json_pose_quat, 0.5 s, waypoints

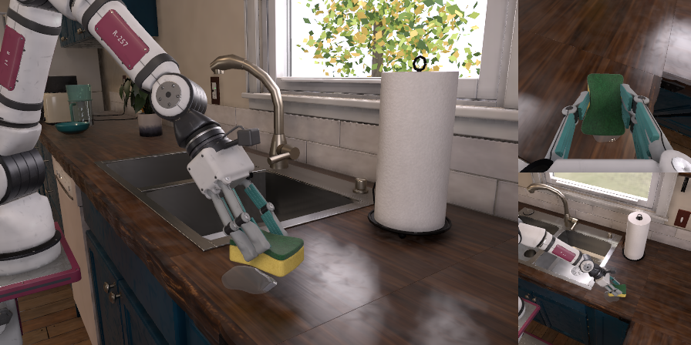R 608 -523 996, 23 -59 -77, -93 -38 1, 49. Camera 306 -982 1228, 52 82 -24, 84 -54 -2
{"arm": {"position": [0.608, -0.523, 0.996], "rotation": [0.192, 0.783, -0.523, 0.278], "gripper": 0.049}}

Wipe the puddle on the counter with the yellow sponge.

{"arm": {"position": [0.566, -0.515, 0.960], "rotation": [0.190, 0.784, -0.522, 0.277], "gripper": 0.048}}
